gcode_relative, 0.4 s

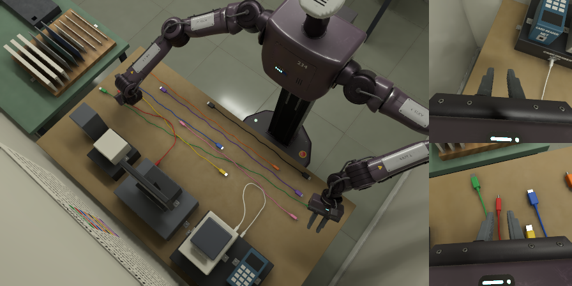R 483 -625 54, -10 -65 -76, -99 15 0, 23. L 471 392 223, 63 16 -76, 26 -97 1, 23. Base. Camera 807 233 1475, -27 -24 -93, -64 77 -1

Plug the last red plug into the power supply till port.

T1 G91 G1 X-0.4 Y-33.1 Z-31.8 A1.0 B-0.3 C-2.8 S22.8
T2 G91 G1 X0.3 Y-0.3 Z0.0
